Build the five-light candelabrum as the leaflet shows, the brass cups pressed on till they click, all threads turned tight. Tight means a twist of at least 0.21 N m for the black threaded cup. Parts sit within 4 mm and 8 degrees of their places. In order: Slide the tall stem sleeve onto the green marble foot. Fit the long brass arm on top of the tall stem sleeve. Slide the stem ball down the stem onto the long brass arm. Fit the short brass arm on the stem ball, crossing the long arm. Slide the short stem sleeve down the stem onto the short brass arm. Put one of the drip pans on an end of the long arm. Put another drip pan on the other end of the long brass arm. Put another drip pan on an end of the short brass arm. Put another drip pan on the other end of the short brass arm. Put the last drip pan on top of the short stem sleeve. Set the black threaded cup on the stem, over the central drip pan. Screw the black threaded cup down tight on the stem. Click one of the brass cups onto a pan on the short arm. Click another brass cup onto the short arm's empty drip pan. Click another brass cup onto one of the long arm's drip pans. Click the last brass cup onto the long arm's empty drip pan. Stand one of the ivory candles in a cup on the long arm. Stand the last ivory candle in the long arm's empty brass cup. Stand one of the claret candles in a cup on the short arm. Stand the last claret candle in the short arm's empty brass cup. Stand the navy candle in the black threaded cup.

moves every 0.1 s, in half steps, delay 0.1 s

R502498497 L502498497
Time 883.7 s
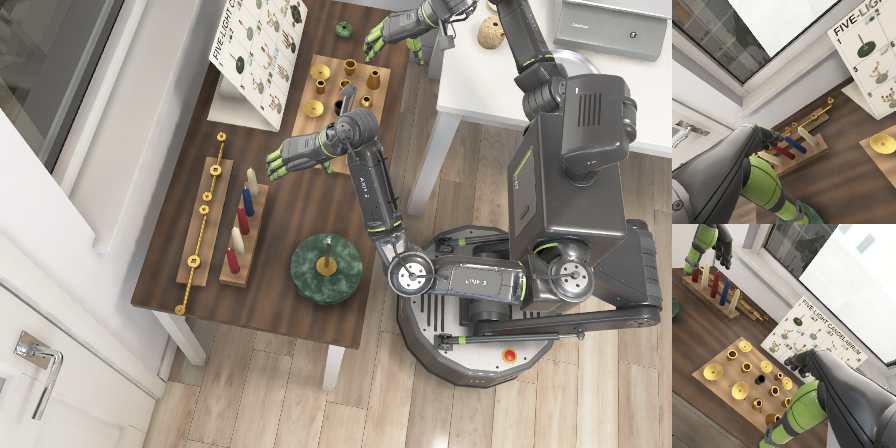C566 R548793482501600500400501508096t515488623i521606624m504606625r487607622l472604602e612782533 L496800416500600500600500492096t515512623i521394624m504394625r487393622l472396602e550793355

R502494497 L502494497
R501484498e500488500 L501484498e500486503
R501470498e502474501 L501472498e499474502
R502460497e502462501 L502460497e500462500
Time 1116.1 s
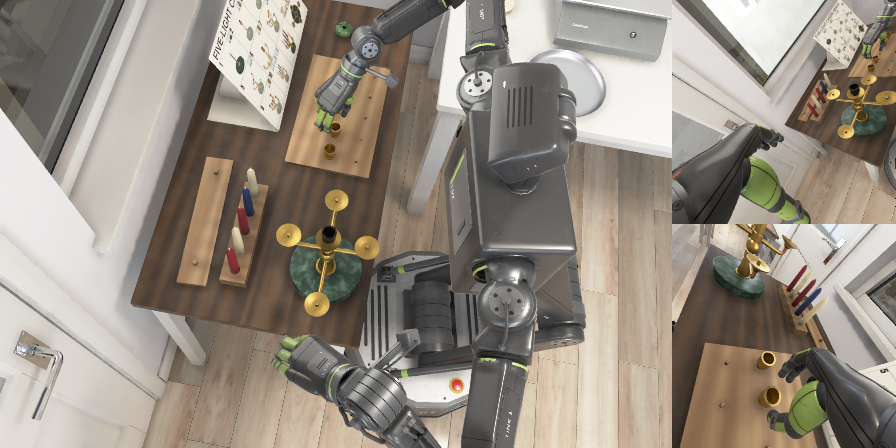C566 R517844473500600500430500429048t515516624i523578625m506579625r490540566l479539560e593759515 L505762302500600500576500435096t515512623i521394624m504394625r487393622l472396602e566763249

hold
hold
hold
R498498499
hold
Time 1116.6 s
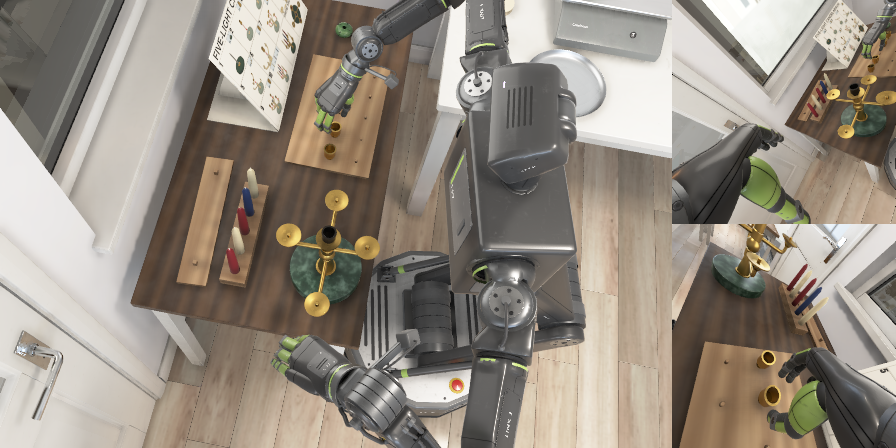C566 R517844473500600500430500429048t515516624i523578625m506579625r490540566l479539560e593759515 L505762302500600500576500435096t515512623i521394624m504394625r487393622l472396602e566763249

R500498497
hold
hold
hold
R502514501
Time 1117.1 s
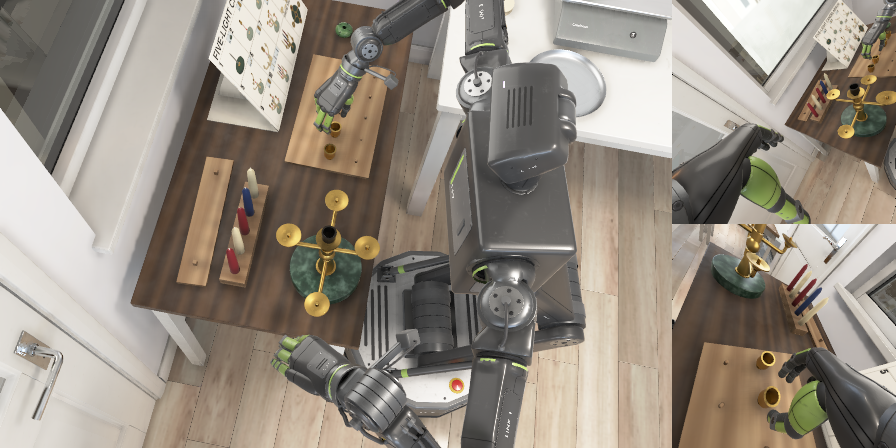C566 R516844473500600500430500429048t515516624i523578625m506579625r490540566l479539560e593759515 L505762302500600500576500435096t515512623i521394624m504394625r487393622l472396602e566763249

R503528500
R501532498
R500528500
R500516500
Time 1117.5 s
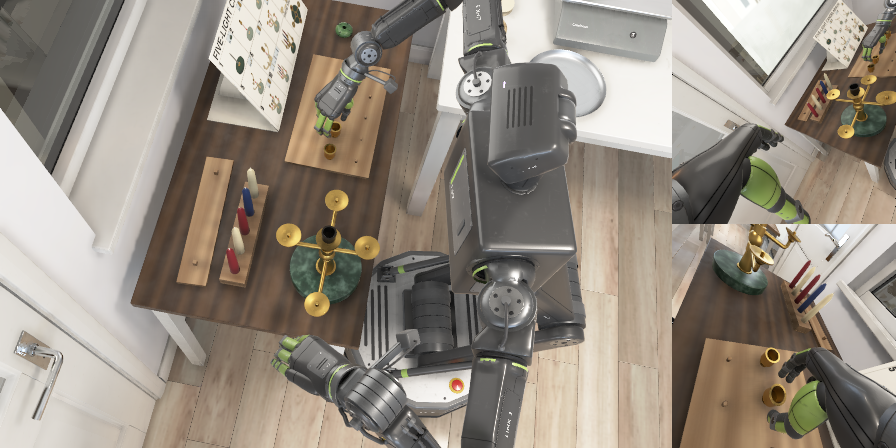C566 R517849473500600500430500429048t515516624i523578625m506579625r490540566l479539560e590761515 L505762302500600500576500435096t515512623i521394624m504394625r487393622l472396602e566763249

hold
hold
hold
Rt500512500i500489500m500488500
hold
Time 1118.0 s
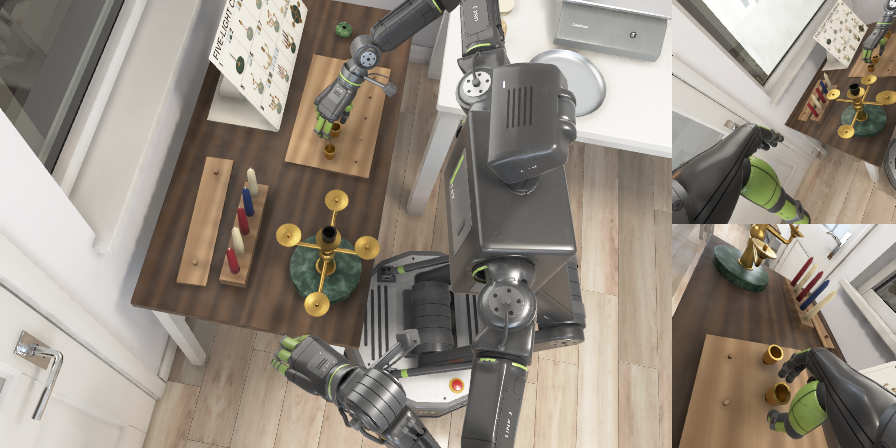C566 R517851473500600500430500429048t515516624i523578625m506579625r490540566l479539560e590761515 L505762302500600500576500435096t515512623i521394624m504394625r487393622l472396602e566763249

Rt500511500i500489500m500488500
Rt500508500i500496500
Rt500498500i500501500
Rt501505498i500498499m500497498r500500499l500500499
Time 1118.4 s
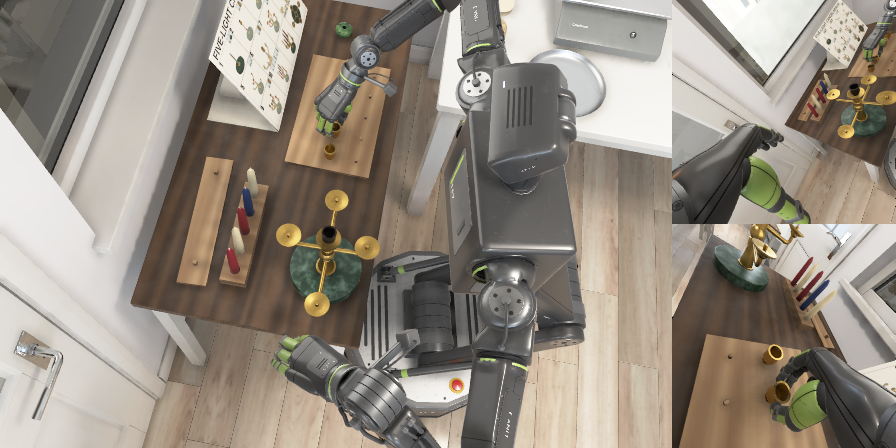C566 R517851473500600500430500429025t515526625i524567625m506566626r490540566l479539560e590761515 L505762302500600500576500435096t515512623i521394624m504394625r487393622l472396602e566763249

Rt502513496i499494498m500494497r500500497l500500497
Rl501500497
R501484498i499494499r500500497
R501460496t501512497r500500497l501501497
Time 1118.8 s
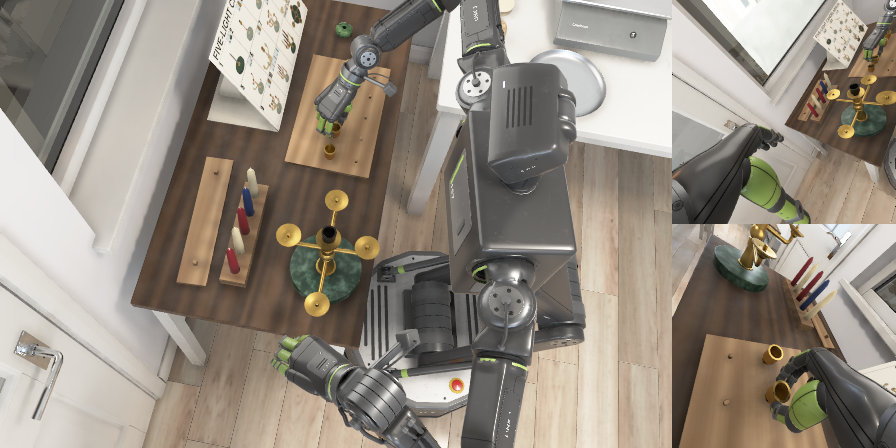C566 R517851473500600500430500429023t515527624i523567625m506565625r491540564l479539557e590760515 L505762302500600500576500435096t515512623i521394624m504394625r487393622l472396602e566763249

R496438482500498500500i499493499
R489426457500494500500m500494498r500500497l500500498
R482422437500492500500t501514497i499492498m500493498r499500497l500500498
R479424430500490500500t501516496i499491498l500500498
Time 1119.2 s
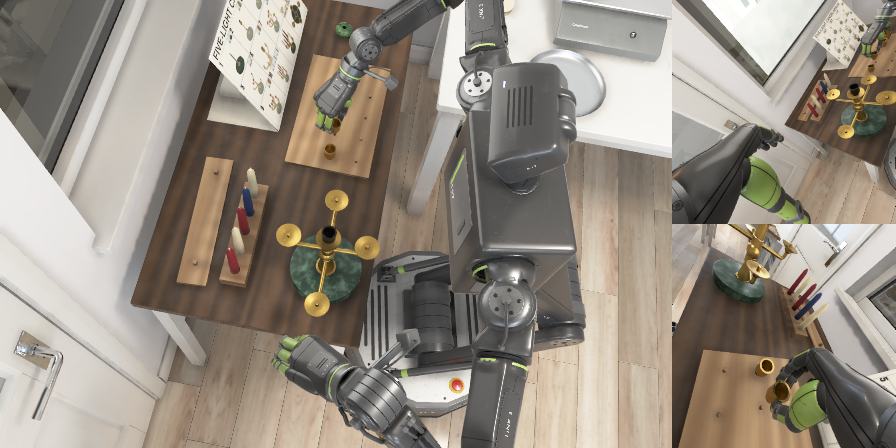C566 R515837467500600500432500427023t515527624i523567625m506565625r491540560l479540554e591759515 L505762302500600500576500435096t515512623i521394624m504394625r487393622l472396602e566763249

R479424430498490499500t501518495i499490497m500492497r500501498l500501498
R479424430498490499500r500501498
R479430427500490500500t501519495i499489497m500490497l500501499
R476440421500490500500r500501499l500501499e426514495
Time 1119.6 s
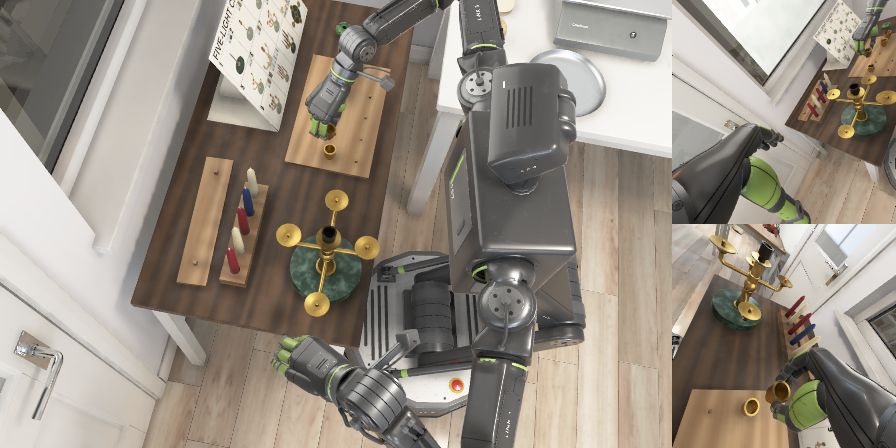C566 R510821451500600500438500422022t515528624i524566625m506564625r490541557l479541552e582763515 L505762302500600500576500435096t515512623i521394624m504394625r487393622l472396602e566763249

R475450412500490500500e409510488
R474462407499490502500e401508479
R473472405499492502500t502519494m499491496r499501499
R471472404500492500500
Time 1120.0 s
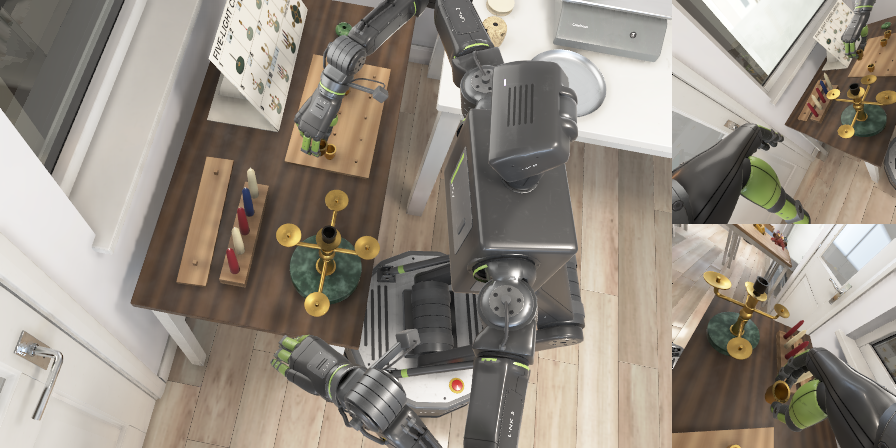C566 R505811431500600500444500417022t515528624i524566625m507564626r490541557l478542551e561765510 L505762302500600500576500434096t515512623i521394624m504394625r487393622l472396602e566762249

R472472403500490500500
R474472404499490502500
R474472404499490502500
R473472405500490500500
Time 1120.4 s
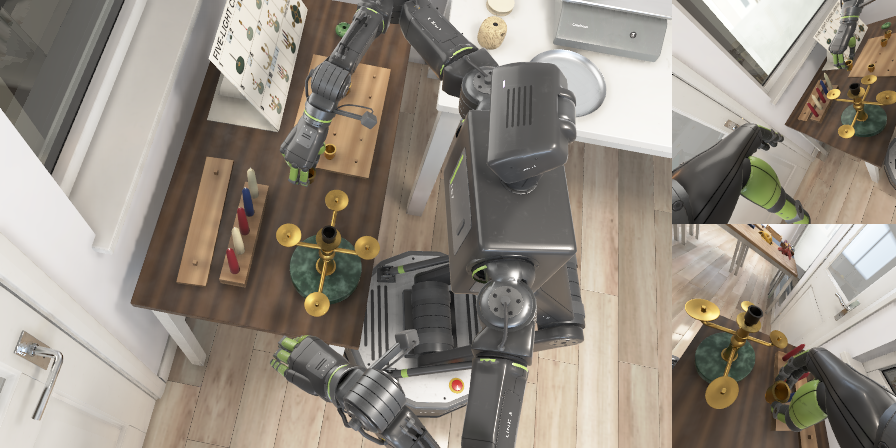C566 R498805410500600500450500413022t515528624i524566625m506564625r490542556l478542551e538766498 L505762302500600500576500435096t515512623i521394624m504394625r487393622l472396602e566762249

R474472407500492500500e419486425
R474472407499492502500e428482422
R477480416499492502500e442488427
R483494438499492502500e460498443
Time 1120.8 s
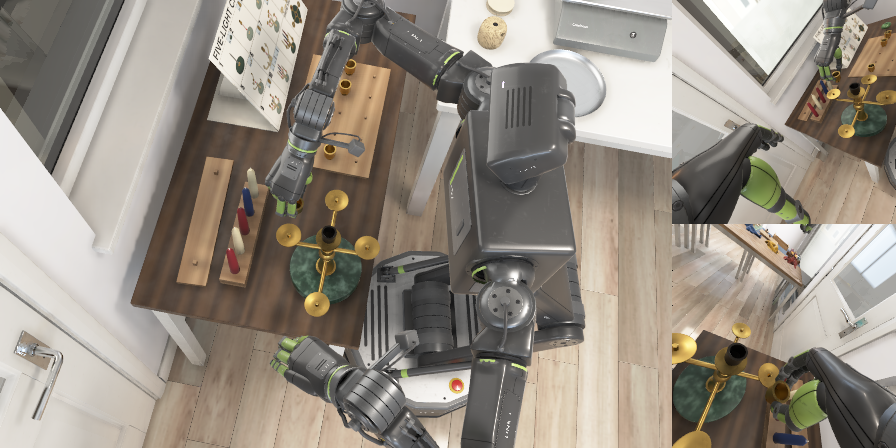C566 R492800389500600501456501410022t515528624i524566625m506564625r490542556l478542551e522763481 L505762301500600501576500435096t515512623i521394624m504394625r487393622l472396602e566762249

R492502464e480502470
R497502488
hold
R503498502
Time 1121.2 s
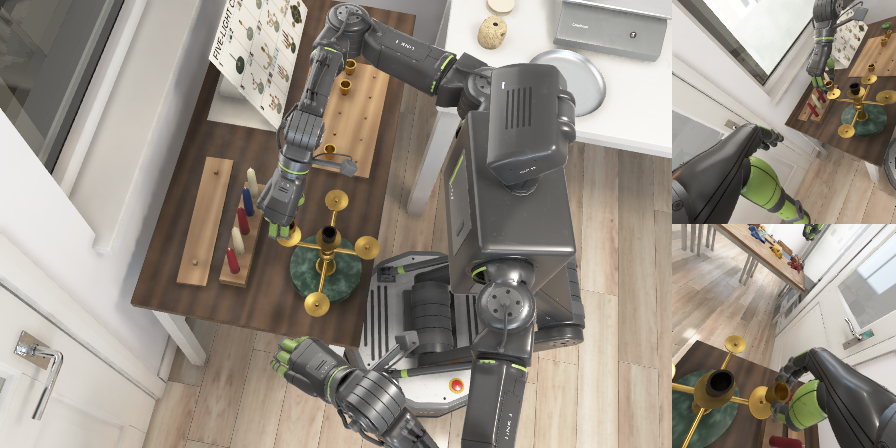C566 R489800382499600501458500409022t515528624i524566625m506564625r490542556l478542551e519763477 L505762301500600501576500435096t515512623i521394624m504394625r487393622l472396602e566762249

hold
hold
hold
hold
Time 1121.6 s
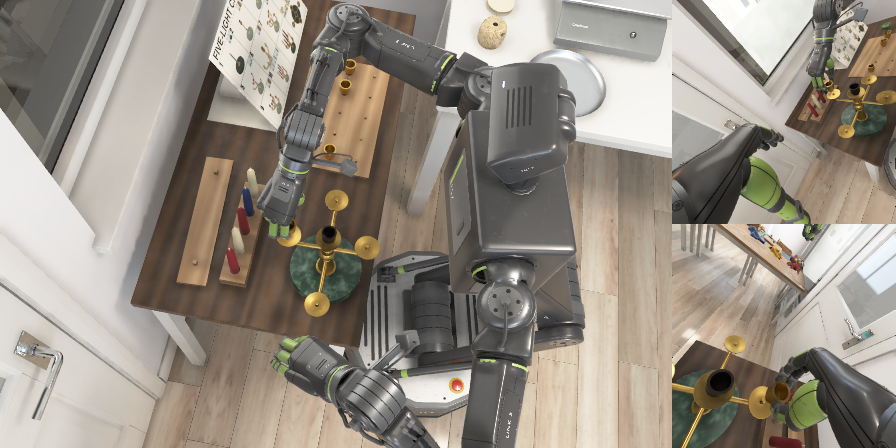C566 R490800382499600500458500409022t515528624i524566625m506564625r490542556l478542551e519763477 L505762301500600501576500435096t515512623i521394624m504394625r487393622l472396602e567762249

hold
hold
R501504506496500495500
R500510510493500492500
R500514510494500495500
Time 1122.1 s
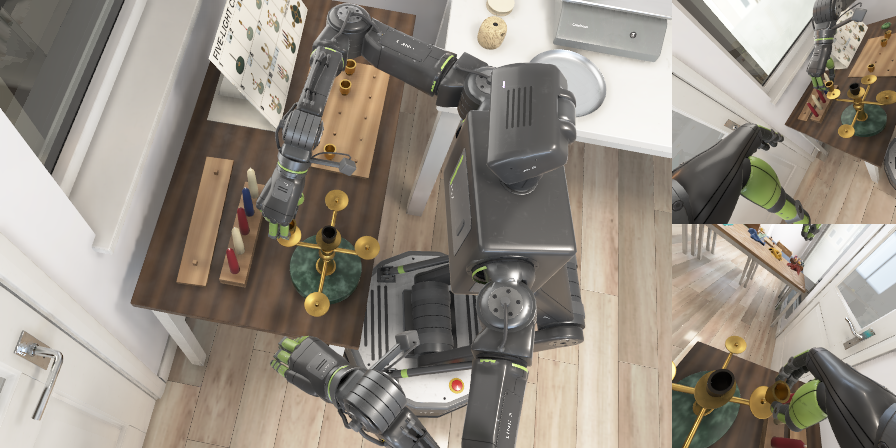C566 R490801382502600499458499409022t515528624i524566625m506564625r490542556l478542551e519764477 L505762301500600501576500435096t515512623i521394624m504394625r487393622l472396602e567762249

R500512507495500496500
R500510503
R502510501
R502510501t503519494i498489497m500492497r500501500
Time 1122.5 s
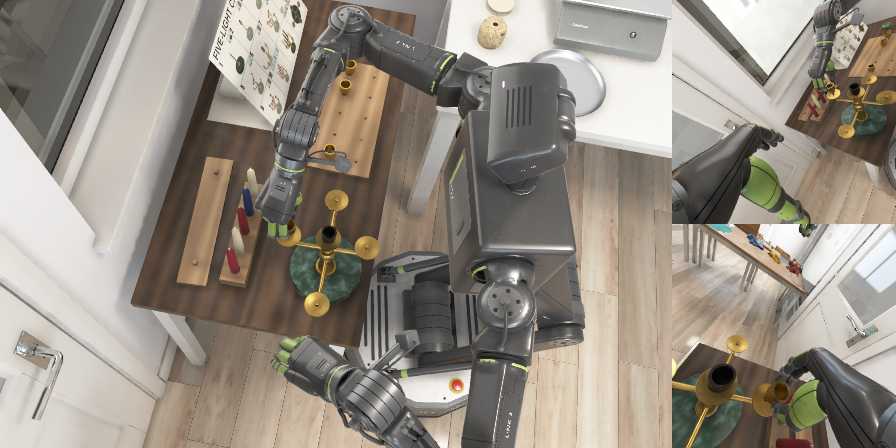C566 R489805383504600496458498409022t515528624i524566625m506564625r490542556l478542551e521767479 L505762301500600501576500435096t515512623i521394624m504394625r487393622l472396602e567762249

R503510502
R503510502
R503512502
hold
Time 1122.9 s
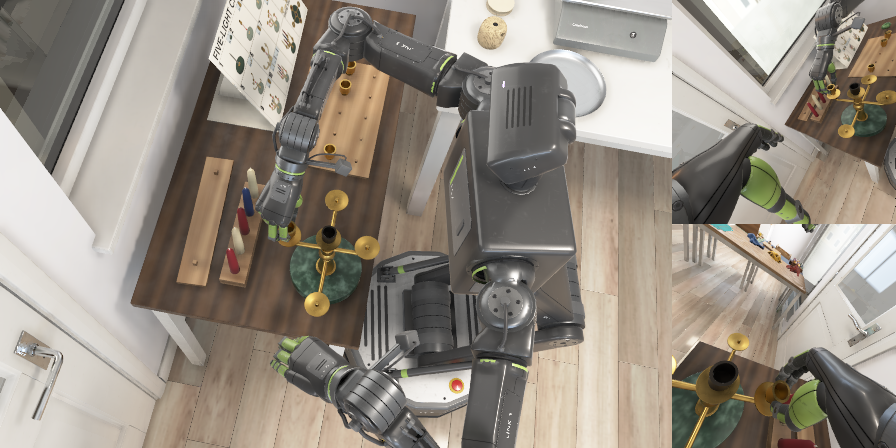C566 R489807383504600496458498409022t515528624i524566625m506564625r490543556l478542551e521768479 L505762301500600501576500435096t515512623i521394624m504394625r487393622l472396602e567762249

hold
R500504503
hold
R503504502t502524492i498486496m500490496
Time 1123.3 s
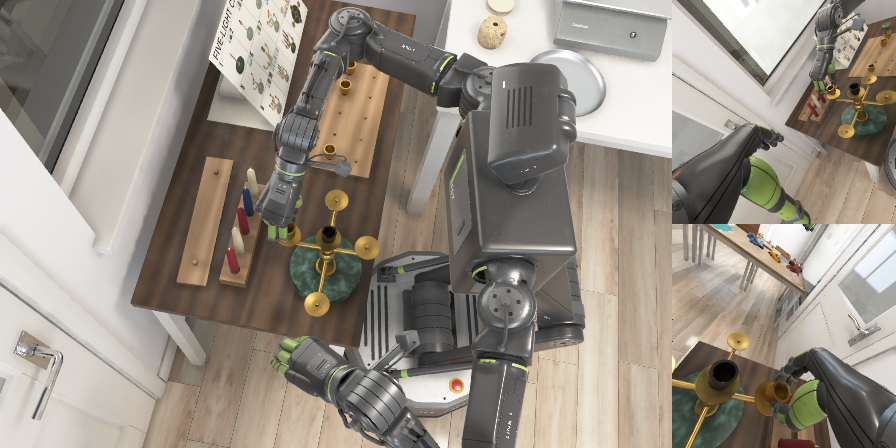C566 R489807383504600496458498409022t515528624i524566625m506564625r490543556l478542551e521769479 L505762301500600501576500435096t515512623i521394624m504394625r487393622l472396602e566762249

R503508502t504537483i497479492m499483492
R503510502t506544477i496475490m499479490
R503516502t506544476i496474489m499478489
R503520502t507543477i496473489
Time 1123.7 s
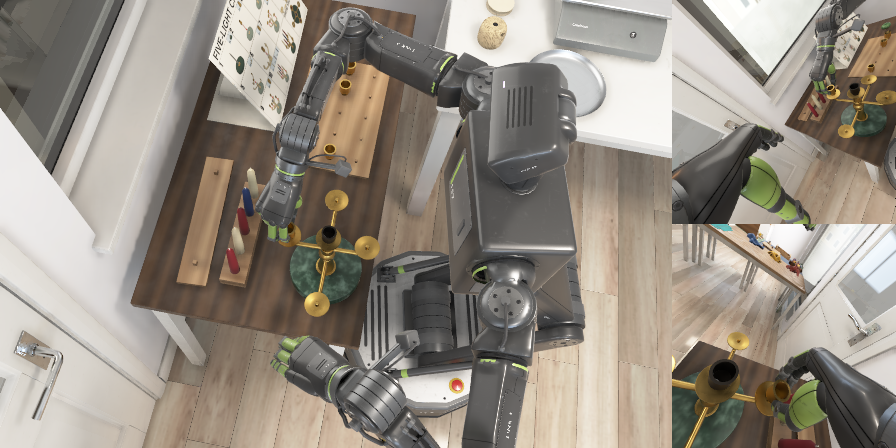C566 R489808383503600495458497409019t515530623i525566625m506563625r490543556l478542551e521769479 L505762301500600501576500435096t515512623i521394624m504394625r487393622l472396602e566762249

R503524502
R503526502i490474489
R506526502t514537480i485474488
R506528505t517535481i485473487
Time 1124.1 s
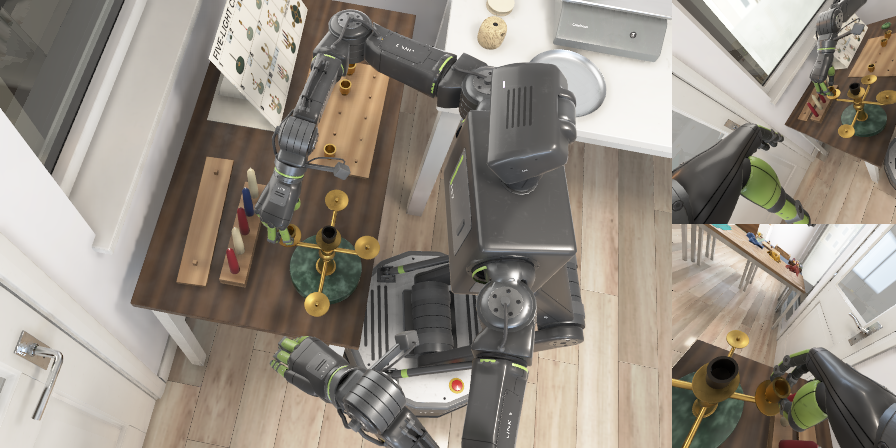C566 R489810382503600495458497409010t507537620i534562624m507561624r490543556l478542551e521770479 L505762301500600501576500435096t515512623i521394624m504394625r487393622l472396602e566762249

R508526506t513535481i487481492
R509524504
Ri491477491
Rt515529484i494474490m499485492
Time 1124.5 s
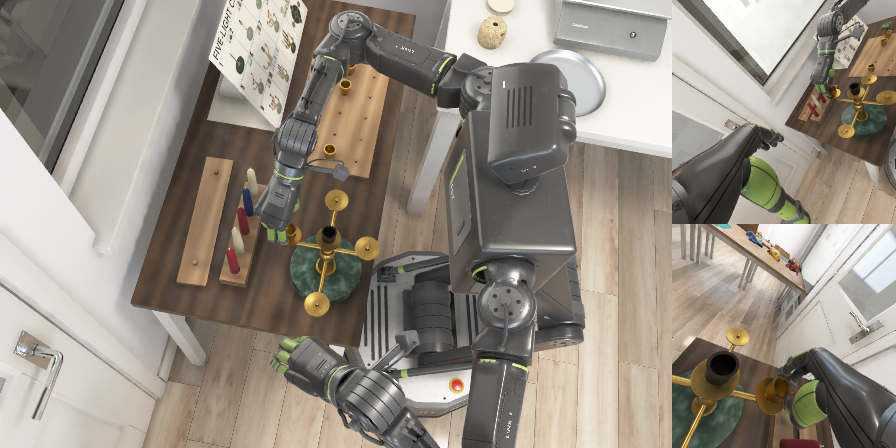C566 R488812383503600495458497409000t505546617i524563624m506554621r490543556l478542551e521771479 L505762301500600501576500435096t515512623i521394624m504394625r487393622l472396602e566762249

hold
Rt512523488i498480492m499486493
R513504502t506510496i500492497m501494497
R513500502t500499500i501501500m501500500
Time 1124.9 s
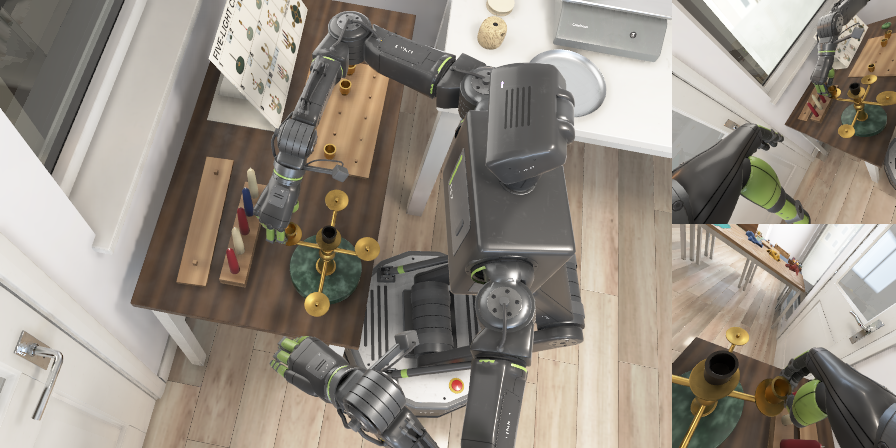C566 R488812383503600495458497409000t505546617i523562625m506555622r490543556l478542551e521772479 L505762301500600501576500435096t515512623i521394624m504394625r487393622l472396602e567762249

R512498501t500497500i500503500m500502500
R512494501t501495500i500504499m500504499
R509488502t506478505i500515500m500516501r500499502l500499501
R507482500t509469506i500520500m500521502r500498506l501498505
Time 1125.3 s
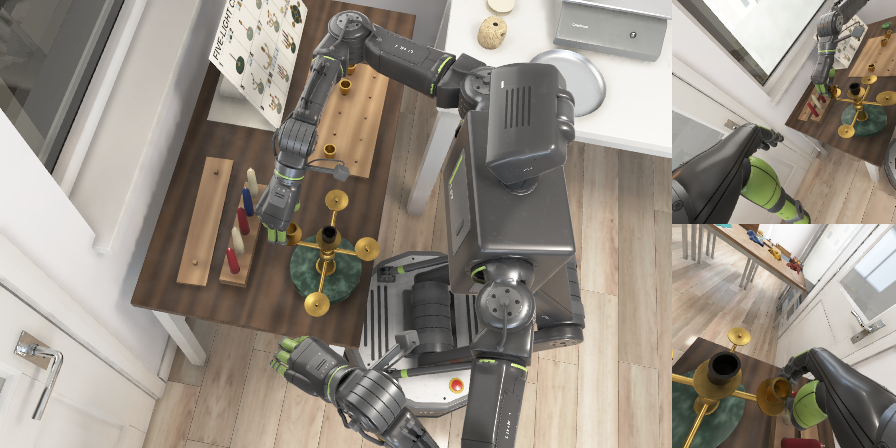C566 R489811383504600496458498409012t503539618i523569625m506562623r490542557l478541551e521771479 L505762301500600501576500435096t515512623i521394624m504394625r487393622l472396602e567762249

R506466502t512468505i500513500m500517502r500499505l500499504
R504448505t510483502i500501500m500508501l500499503
R508442533500498500500t504498502m500502501r500500502l500500502
R512448568502496501500t501505501r500500502e533472549
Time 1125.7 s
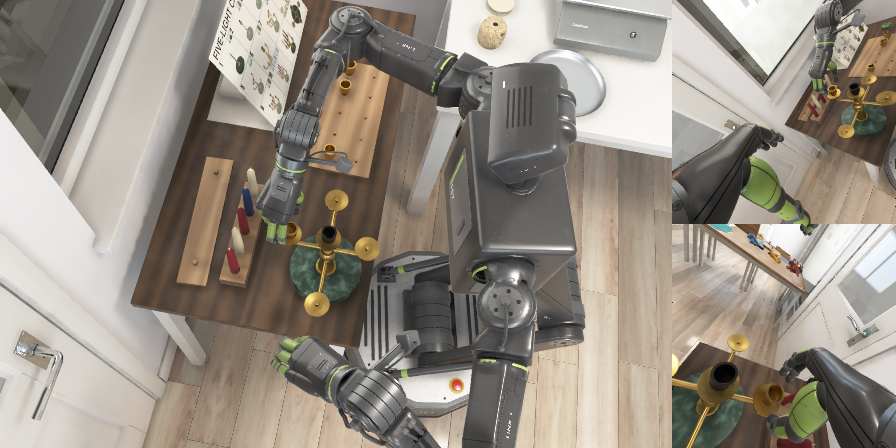C566 R490803384504600496459498409055t515510623i523581625m506578625r490541562l478540556e521768479 L505762301500600501576500435096t515512623i521394624m504394625r487393622l472396602e567762249

R516466593502494501500r500500502l501500502e553480569
R519486603502494501500r500500502
R518512600502494501500r500500502l500500502
R516538596502494501500
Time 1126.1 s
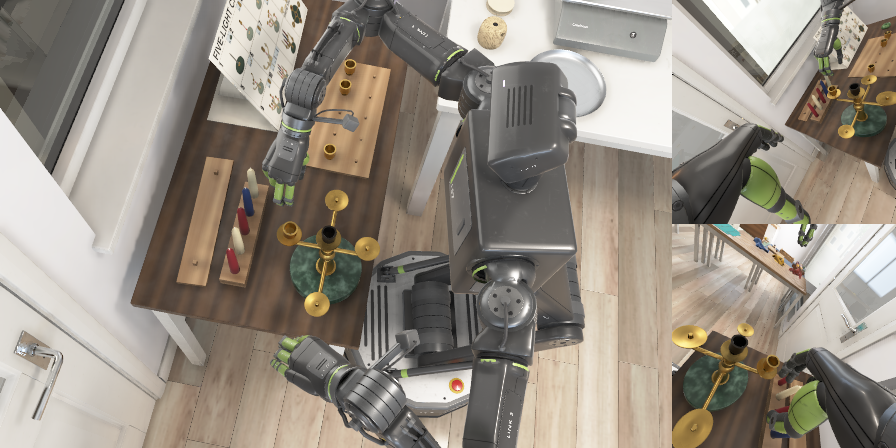C566 R493799407502600497463498407049t515515624i523579625m506579625r490541565l479540558e535765496 L505762302500600500576500434096t515512623i521394624m504394625r487393622l472396602e567762249

R514552589502494501500r500499501l500500501
R513556587502494501500r500499501
R513558587502494501500
R515558588502494501500
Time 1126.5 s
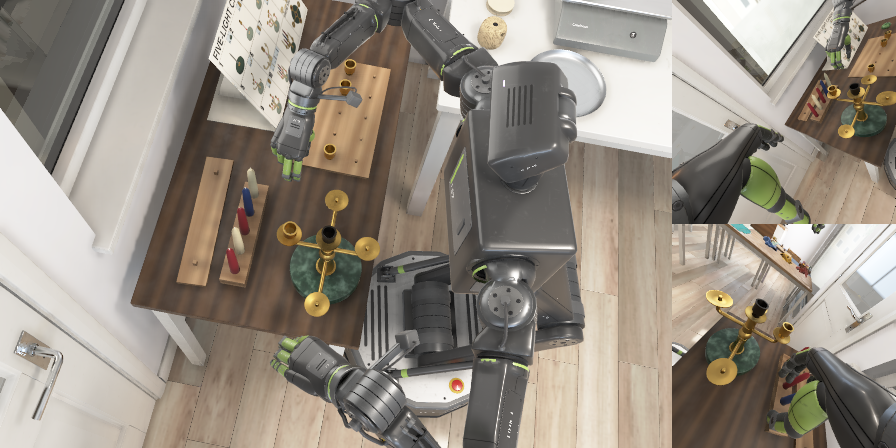C566 R496810424502600498466498406048t515515624i523579625m506579625r490540566l478539559e547768504 L505762301500600501576500435096t515512623i521394624m504394625r487393622l472396602e567762249

R519560586
R525562581502496501500
R537564572502494501500
R547566564502492501500
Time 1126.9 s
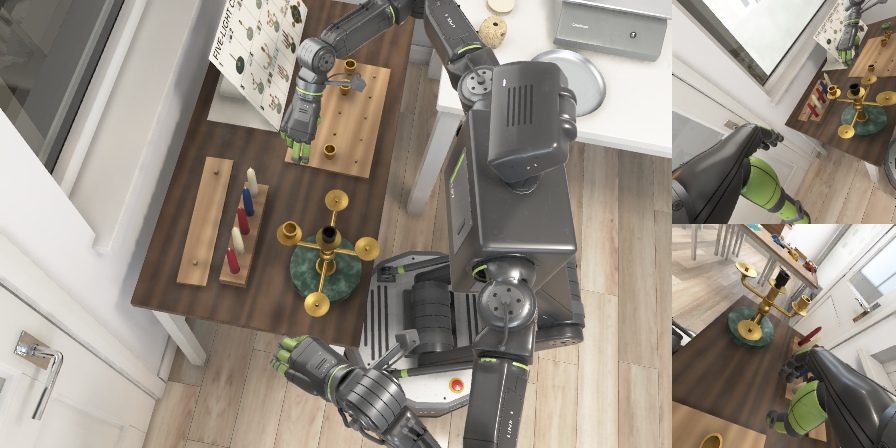C566 R500823442501600498470499405048t515515624i523579625m506579625r490540566l478539559e562770510 L505762302500600501576500435096t515512623i521394624m504394625r487393622l472396602e567762249

R553568559502494501500
R556568556502494501500
R545558540
R525548523502498501500
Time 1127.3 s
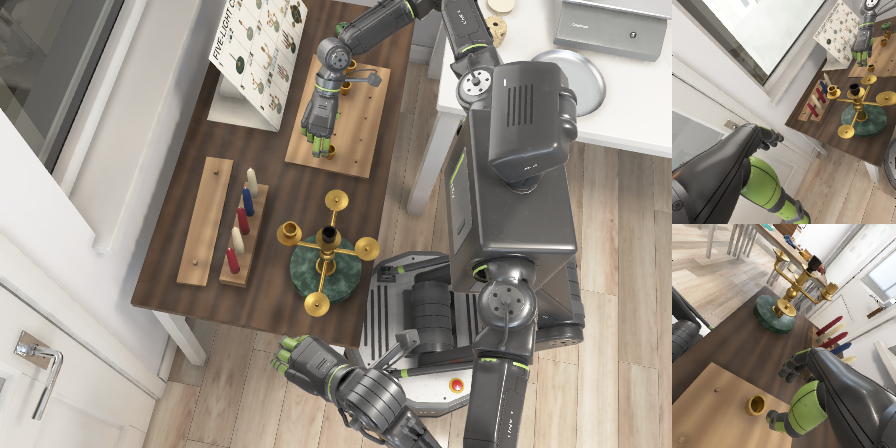C566 R512840455500600499474499403048t515515624i523579625m506578625r490540566l478539559e577767514 L505762302500600501576500435096t515512623i521394624m504394625r487393622l472396602e567762249

R510530510
R503510502
hold
hold
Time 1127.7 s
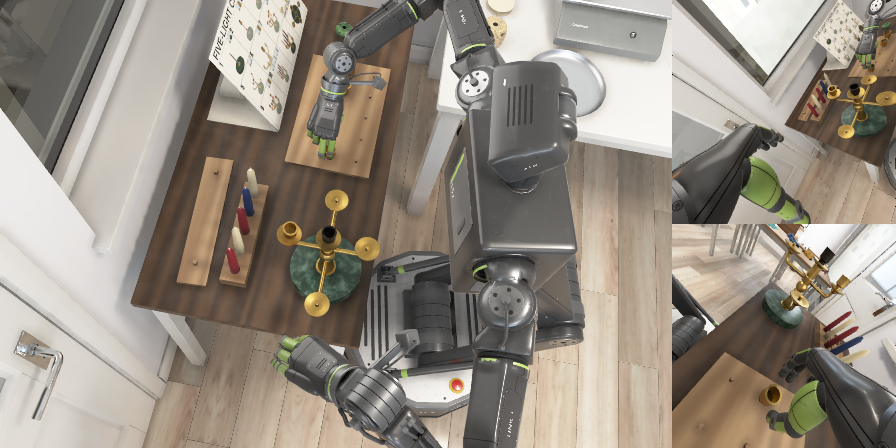C566 R513844457500600500475500403048t515515624i523579625m506578625r490540566l478539559e577767514 L505762302500600500576500435096t515512623i521394624m504394625r487393622l472396602e567762249

hold
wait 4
R501514498
R501528498
R503532500
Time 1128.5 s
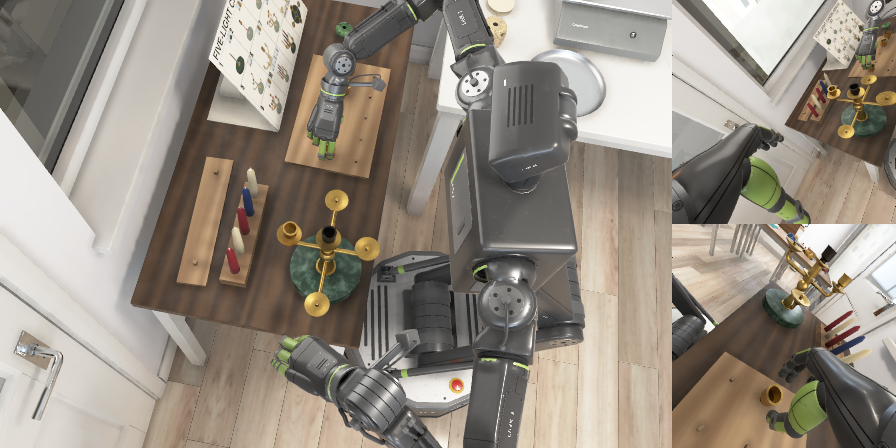C566 R513846456500600500475500403048t515515624i523579625m506578625r490540566l478539559e577768514 L505762302500600501576500435096t515512623i521394624m504394625r487393622l472396602e567762249

R500528500
R500518500
hold
hold
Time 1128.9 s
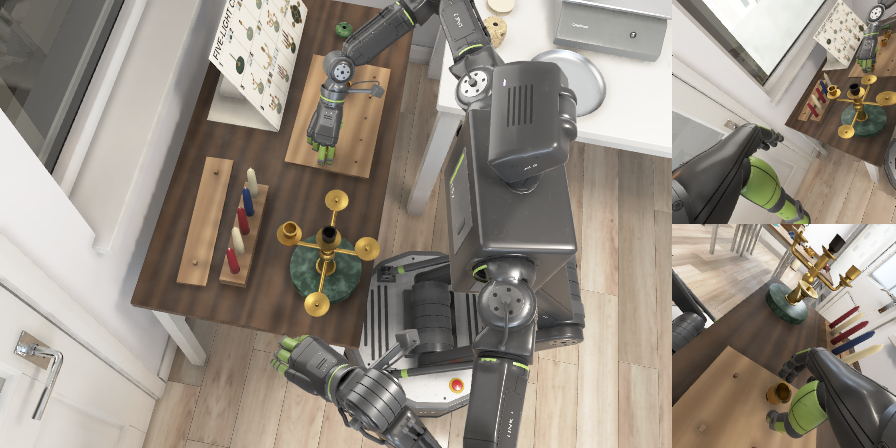C566 R513851456500600500475500403048t515515624i523579625m506578625r490540566l478539559e575770513 L505762302500600500576500435096t515512623i521394624m504394625r487393622l472396602e567762249

hold
hold
hold
R502498501
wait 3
Rt500512500i500489500m500488500
hold
Rt500511500i500489500m500488500
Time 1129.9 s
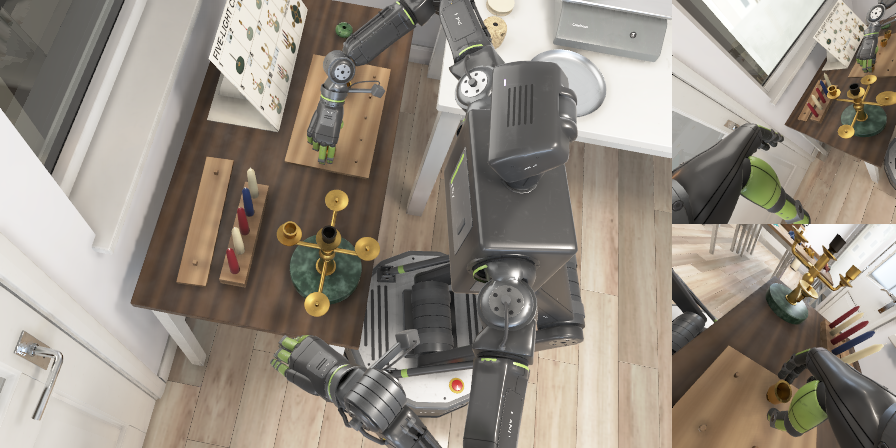C566 R514851456500600500475500403036t515521624i523573625m506572626r490540566l478539559e575770514 L505762302500600500576500435096t515512623i521394624m504394625r487393622l472396602e567762249

Rt500508500i500494500
Rt500498500m500500499
Rt500505498i500499499m500496498r500500499
Rt501514496i499495498m500493497r500500497l501500498
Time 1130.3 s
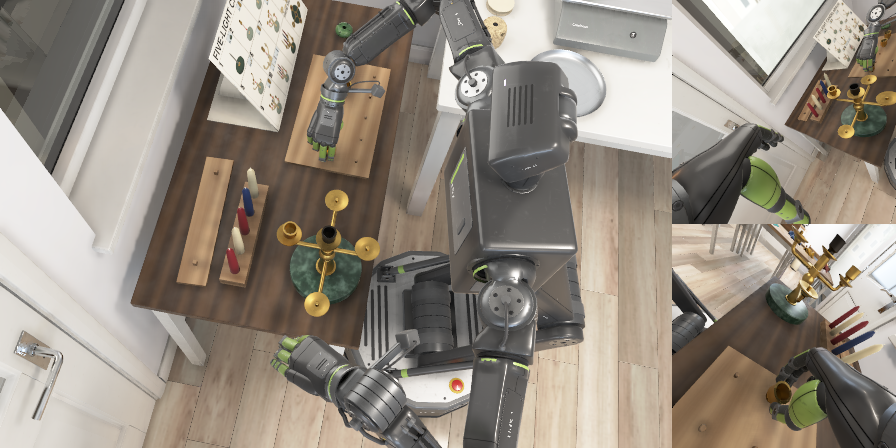C566 R514851456500600500475500403026t515525624i524566625m506566625r490540566l478539559e575770514 L505762302500600501576500435096t515512623i521394624m504394625r487393622l472396602e567762249

Rt501518495i499494498m500492497
R503484500t501516496r500500497l501500497
R501460498i499493498m499491497r500500497
R505438484500492500500t501516495i499492498l501500498
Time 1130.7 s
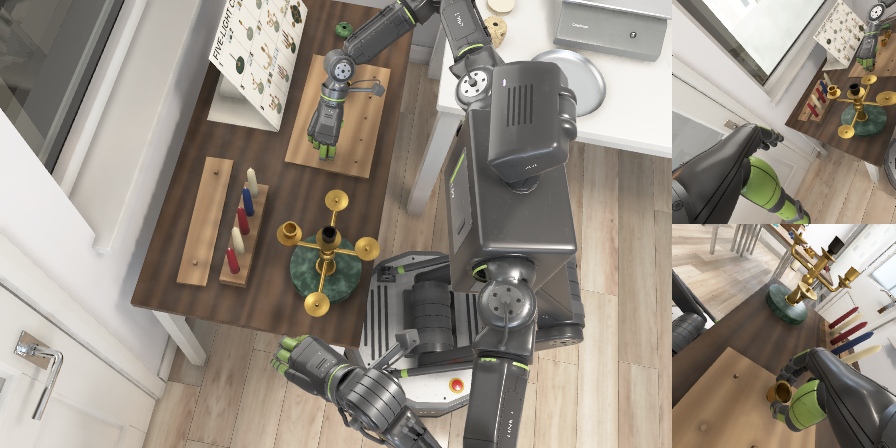C566 R514847456500600500475500403023t515528624i523566625m506566625r490540562l479540556e576769514 L505762302500600500576500435096t515512623i521394624m504394625r487393622l472396602e567762249

R512424459500480500500t502517495m500490497r500500497l500500498
R516424437500472500500t502518495i499491498l500500498
R519430424500468500500r500501497l500500498
R520436418500468500500l500501498e448504489
